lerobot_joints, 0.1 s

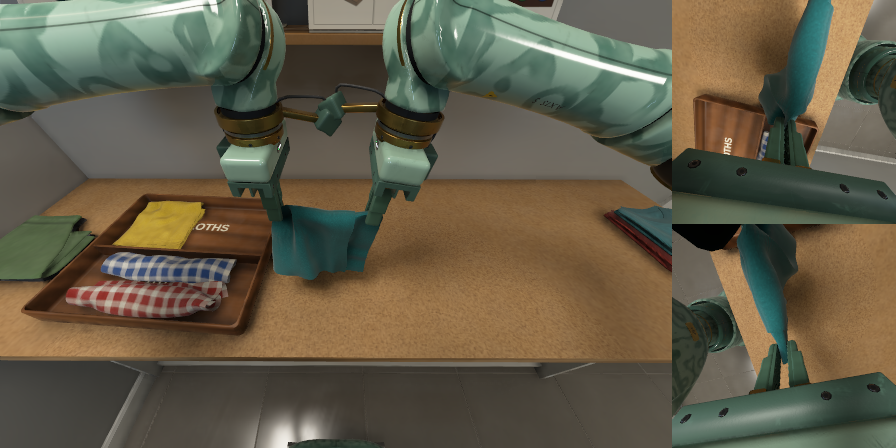R joints 114 28 -79 108 144 -115 35, 443 -56 1035, 0 15 -99, 100 -5 0, 11. L joints 123 29 -90 108 148 -116 26, 450 94 1033, 2 1 -100, -100 4 -2, 3. Torso joints 233. Base. Head 0 46. Camera 193 1 1268, 70 0 -72, 0 -100 0
{"right_j1.pos": 113.9, "right_j2.pos": 27.7, "right_j3.pos": -78.6, "right_j4.pos": 108.4, "right_j5.pos": 144.0, "right_j6.pos": -115.1, "right_j7.pos": 34.6, "right_grip.pos": 10, "left_j1.pos": 123.5, "left_j2.pos": 29.2, "left_j3.pos": -90.0, "left_j4.pos": 108.1, "left_j5.pos": 147.7, "left_j6.pos": -115.5, "left_j7.pos": 25.8, "left_grip.pos": 3, "t1.pos": 232.6, "forward.pos": 0.0, "left.pos": 0.0, "turn_left.pos": 0.0, "pan.pos": 0.0, "tilt.pos": 45.8}

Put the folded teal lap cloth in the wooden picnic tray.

{"right_j1.pos": 113.9, "right_j2.pos": 27.8, "right_j3.pos": -78.6, "right_j4.pos": 108.5, "right_j5.pos": 144.0, "right_j6.pos": -115.1, "right_j7.pos": 34.6, "right_grip.pos": 8, "left_j1.pos": 123.5, "left_j2.pos": 29.2, "left_j3.pos": -90.0, "left_j4.pos": 108.1, "left_j5.pos": 147.7, "left_j6.pos": -115.6, "left_j7.pos": 25.9, "left_grip.pos": 4, "t1.pos": 232.6, "forward.pos": -0.7, "left.pos": 51.7, "turn_left.pos": 0.1, "pan.pos": 0.1, "tilt.pos": 45.7}
